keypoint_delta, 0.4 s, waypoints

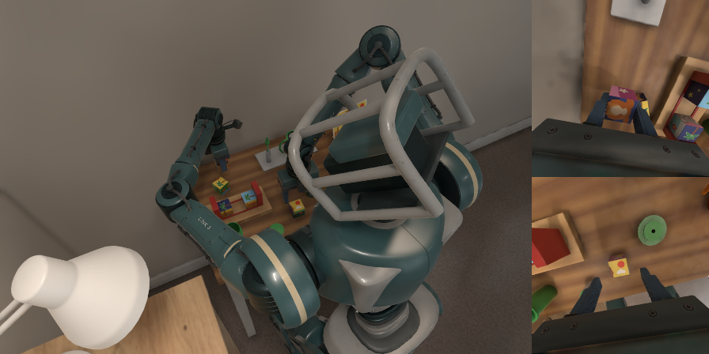R 45 875 598, 0 100 -1, 94 0 34, 68. L -205 891 753, 0 100 1, 38 1 -93, 39. Base. Camera 969, -5 79 61, 100 6 0

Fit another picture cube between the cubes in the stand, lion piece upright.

R500500500 L554453356499500504504502493 B500500500
